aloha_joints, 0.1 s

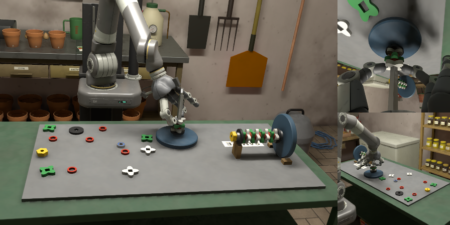R joints -25 7 -5 118 28 37 -163, 545 278 96, 30 45 -84, -83 55 0, 37, tips 0 -31 157, 30 123 158, 0 30 160, -30 123 158. Torso joints 620. Base. Camera 1807 -28 713, -89 19 -41, 16 98 9
[-0.441, 0.124, -0.081, 2.067, 0.481, 0.653, -2.847, 0.25, 0.000, -0.031, 0.157, 0.030, 0.123, 0.158, 0.000, 0.030, 0.160, -0.030, 0.123, 0.158, 0.620, 0.000, 0.000, 0.000]

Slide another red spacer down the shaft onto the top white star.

[-0.441, 0.119, -0.082, 2.066, 0.475, 0.660, -2.845, 0.25, 0.000, -0.031, 0.157, 0.030, 0.124, 0.157, 0.000, 0.030, 0.160, -0.030, 0.124, 0.158, 0.620, 0.000, 0.000, 0.000]
